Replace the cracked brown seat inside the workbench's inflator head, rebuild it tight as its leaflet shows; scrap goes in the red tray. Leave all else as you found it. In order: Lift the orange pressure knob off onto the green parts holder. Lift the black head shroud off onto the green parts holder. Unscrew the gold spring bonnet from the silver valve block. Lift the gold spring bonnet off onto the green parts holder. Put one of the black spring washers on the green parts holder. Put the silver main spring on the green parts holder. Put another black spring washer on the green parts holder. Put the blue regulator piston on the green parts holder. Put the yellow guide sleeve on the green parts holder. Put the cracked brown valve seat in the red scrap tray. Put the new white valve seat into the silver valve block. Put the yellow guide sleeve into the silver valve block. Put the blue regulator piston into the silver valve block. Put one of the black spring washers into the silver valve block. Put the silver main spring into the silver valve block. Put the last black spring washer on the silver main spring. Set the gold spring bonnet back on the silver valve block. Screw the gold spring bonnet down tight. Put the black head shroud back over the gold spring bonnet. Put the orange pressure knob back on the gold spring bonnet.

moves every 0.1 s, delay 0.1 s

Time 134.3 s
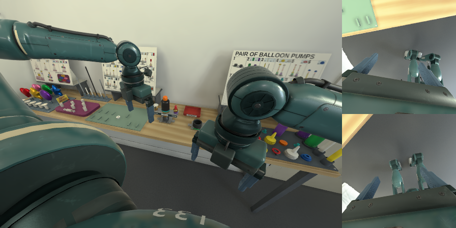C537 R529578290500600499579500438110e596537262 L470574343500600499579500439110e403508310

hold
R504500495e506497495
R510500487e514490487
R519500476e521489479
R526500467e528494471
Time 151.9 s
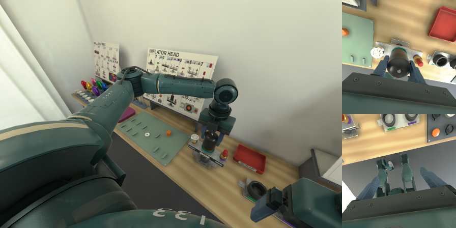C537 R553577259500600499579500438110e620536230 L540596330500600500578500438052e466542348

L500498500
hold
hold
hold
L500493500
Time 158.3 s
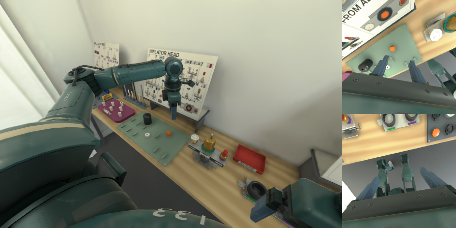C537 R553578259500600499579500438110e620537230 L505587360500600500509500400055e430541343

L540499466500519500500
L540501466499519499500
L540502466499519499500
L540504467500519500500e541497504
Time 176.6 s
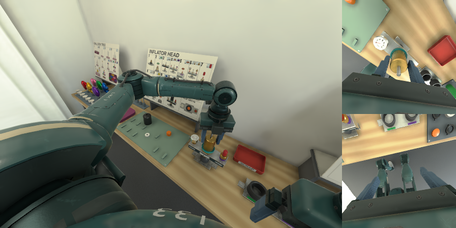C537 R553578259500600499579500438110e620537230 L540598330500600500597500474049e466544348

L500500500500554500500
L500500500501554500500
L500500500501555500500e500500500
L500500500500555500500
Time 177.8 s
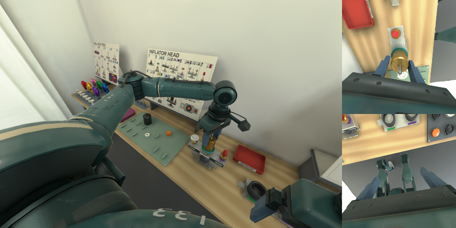C537 R553578259500600500579500438110e620537230 L540598330500600500408500460049e466545348

L500500500501555499500
L500499500501555499500
L500500500500555500500
L500500500500555500500e500499500
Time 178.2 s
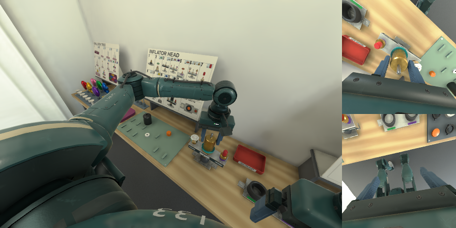C537 R553578259500600499579500438110e620537230 L540598330500600500409500540049e466546348

L500500500500555500500
L500500500501555500500
L500501500500555499500
L500500500500547499480e500499501
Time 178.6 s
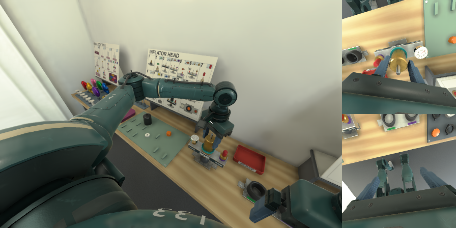C537 R553578259500600499579500438110e620537230 L540599330500600500468500595049e467546348

L500499500500509500500
L501499500500468500500
Re500501500 L501499502500448500500e500498500
L501499502500444500500
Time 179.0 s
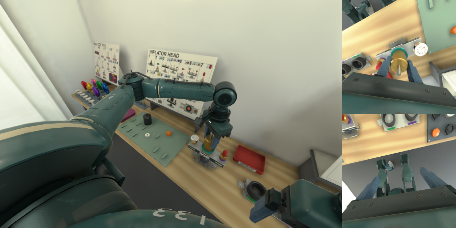C537 R553578259500600500579500438110e620537230 L540599329500600500465500594042e467546348

L501499502500443500500
L501499502500443500500
L501499502500443500500e499498500
L501499502500444500500
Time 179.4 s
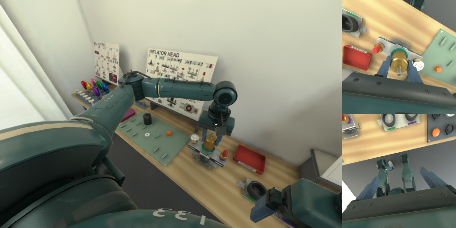C537 R553578259500600500579500438110e620537230 L540598329500600500407500537041e467546348

L501499502500444500500
L501499502500443500500e500499500
L500499502500443500500
L500499502500444500500e499498500
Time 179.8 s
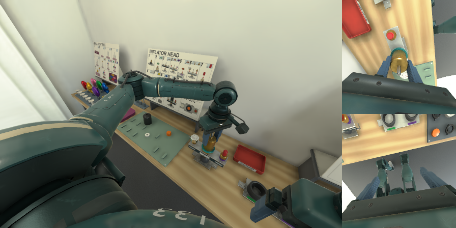C537 R553578259500600500579500438110e620537230 L540598329500600500410500457041e467545348

L500499502499444500500
L500499502499443500500e499498500
L500499502499443500500
L500499502499443501500
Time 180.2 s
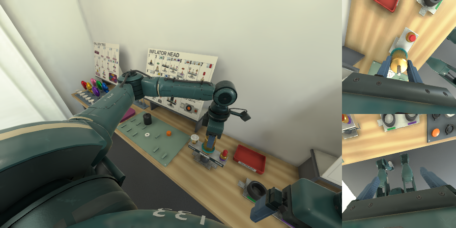C537 R553578259500600500579500438110e620537230 L540598329501600500470500404041e466545348

L500499502499444501500e500499500
L500499502499444500500
L500499502499443500500
L500499501499443500500e499498500
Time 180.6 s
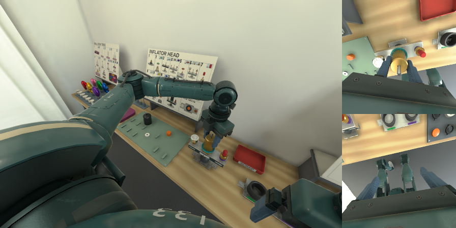C537 R553578259500600500579500438110e620537230 L540598329500600500550500413041e467545348

L500499501499443500500
L500499501499444500500
L501499501499444500500e499496500
L501499501500444500500
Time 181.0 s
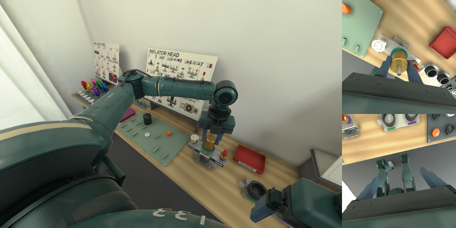C537 R553578259500600499579500438110e620537230 L540598329500600500598500478041e467544348

L501499501500443500500
L501499501500443500500
L501499501500444500500
L501499501500448500500
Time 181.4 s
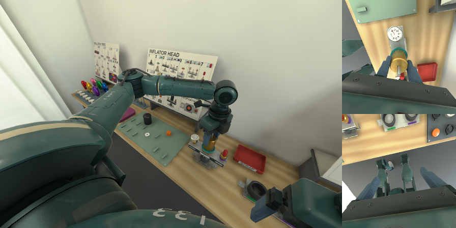C537 R553578259500600499579500438110e620536230 L540598329500600500582500557041e467543348

L501499501500466500500e500498500
hold
hold
hold
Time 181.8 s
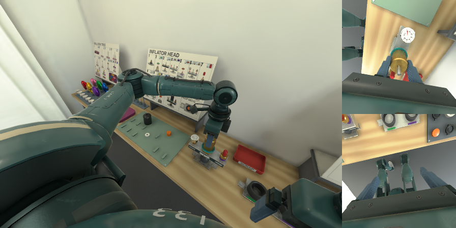C537 R553578259500600500579500438110e620537230 L540598329500600500554500584041e467543348

L500500500500500500500
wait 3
L501500501500521500510
L501500501500544500508
L500500501500554500500
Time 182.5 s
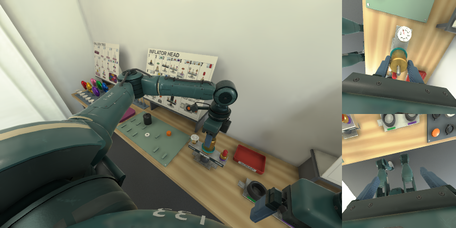C537 R553578259500600499579500438110e620537230 L540598329500600500571500570050e467544348

L500499500500555500500e500499500
L500499500500555500500
L500500500500555500500
L500501500500555500500e500501500
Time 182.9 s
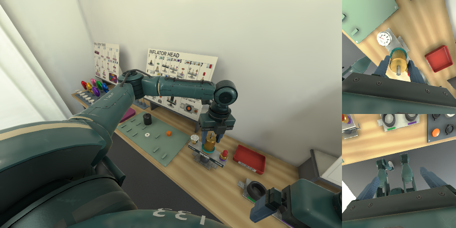C537 R553578259500600500579500438110e620537230 L540598330500600500600500495049e467544348

L500500500501555499500
L500500500501555499500
L500500500500555500500e500500500
L500500501500554500500
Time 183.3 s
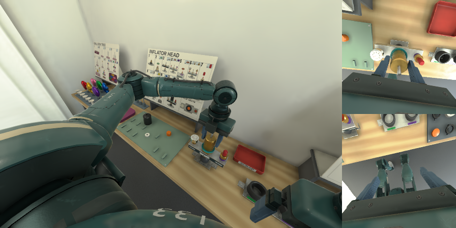C537 R553578259500600499579500438110e620537230 L540598329500600500564500423049e466545348

L500500500500554500500
L500500500501555500500e500500500
L500500500501555500500
L500500500500555500500
